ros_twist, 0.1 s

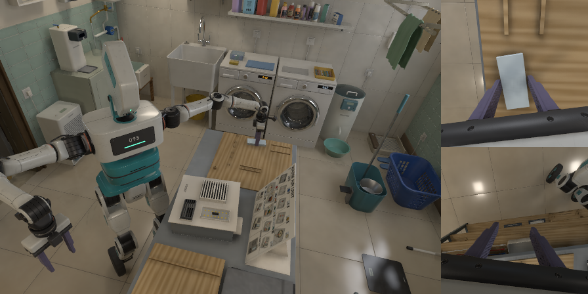R 450 -411 188, 0 0 -100, -41 91 0, 71. L 160 812 28, 0 0 -100, 75 -66 0, 59. Base. Camera 1150 -323 1105, -61 51 -61, 60 80 7

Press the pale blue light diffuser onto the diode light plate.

right_twist: {linear: {x: 0.000, y: 0.000, z: 0.000}, angular: {x: 0.00, y: 0.00, z: 0.00}}
right_gripper: {position: 0.071}
left_twist: {linear: {x: 0.000, y: 0.000, z: 0.000}, angular: {x: 0.00, y: 0.00, z: 0.00}}
left_gripper: {position: 0.043}
cmd_vel: {linear: {x: 0.000, y: 0.000}, angular: {z: 0.00}}
